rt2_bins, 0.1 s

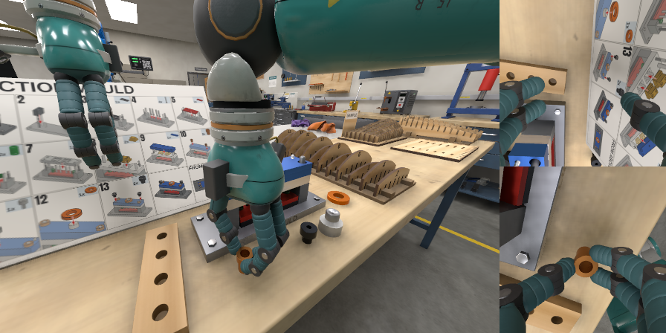R 361 40 898, 0 1 -100, -48 -88 -1, 11, tips 0 -14 145, 12 14 146, -12 14 146. L 415 252 1014, 0 1 -100, 78 62 1, 68, tips 0 44 146, 12 -42 146, -12 -42 146. Base. Head 7 22. Camera 201 11 1079, 92 11 -37, 12 -99 0

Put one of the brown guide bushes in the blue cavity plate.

0 128 128 146 128 128 129 255 128 129 128 128 128 128 128 128 128 128 128 128 128 128 128 115 128 128 128 128 128 128 128 128 128 128 128 128 128 128
